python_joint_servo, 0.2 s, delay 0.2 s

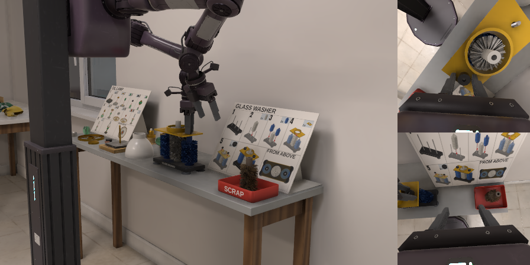R joints 89 72 -121 137 -50 -44 -40, 366 -230 996, 43 0 -90, 1 -100 0, 71. L joints 73 6 -103 75 -72 -12 105, 444 -22 908, 0 0 -100, 81 59 0, 38. Torso joints 873. Base. Camera -641 -1403 1221, 62 76 -18, 77 -63 1
right.servo_j([1.553, 1.252, -2.114, 2.394, -0.867, -0.776, -0.693])
right.gripper.move(0.071)
left.servo_j([1.279, 0.103, -1.793, 1.305, -1.253, -0.218, 1.829])
left.gripper.move(0.038)
torso.move(0.873)
base.move(0.000, 0.000, 0.000)

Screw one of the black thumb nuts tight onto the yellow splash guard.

right.servo_j([1.553, 1.253, -2.114, 2.394, -0.867, -0.776, -0.694])
left.servo_j([1.279, 0.103, -1.793, 1.305, -1.253, -0.218, 1.828])
left.gripper.move(0.018)
